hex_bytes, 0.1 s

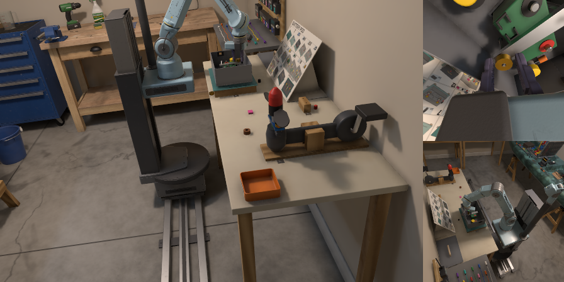R 89 586 1727, -1 100 1, -91 -1 40, 33. Base. Camera 1539, -6 52 85, 99 11 0

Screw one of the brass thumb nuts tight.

7D28078017F97F952B8BD800800800
